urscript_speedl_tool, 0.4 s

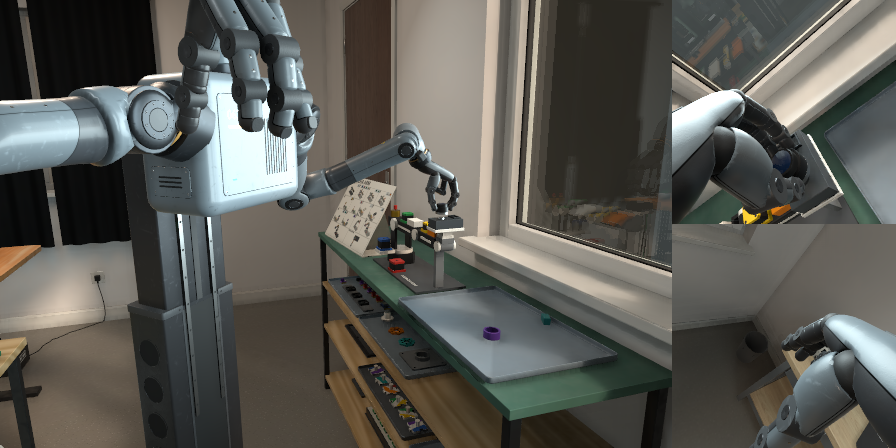R -75 -6 356, 0 100 0, 77 0 -64, 96, tips 17 -13 122, 29 106 123, 6 107 125, -18 107 121. L 298 243 1341, 0 100 1, -97 0 -26, 28, tips 17 -25 123, 26 -70 125, 6 -69 125, -13 -42 57. Base. Camera 515, 0 21 98, 100 2 0

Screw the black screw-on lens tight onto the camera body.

speedl(in_tool([0.000, 0.000, 0.000, 0.00, 0.00, 0.00]), a=5) # right
rq_move(0) # right
set_thumb([0.000, 0.000, 0.000]) # right
set_index([0.000, 0.000, 0.000]) # right
set_middle([0.000, 0.000, 0.000]) # right
set_ring([0.000, 0.000, 0.000]) # right
speedl(in_tool([-0.008, 0.004, 0.035, 0.00, 0.00, 0.00]), a=5) # left
rq_move(219) # left
set_thumb([0.000, 0.000, 0.000]) # left
set_index([0.000, 0.000, 0.000]) # left
set_middle([0.000, 0.000, 0.000]) # left
set_ring([0.000, 0.000, 0.000]) # left
set_base([0.000, 0.000, 0.000])
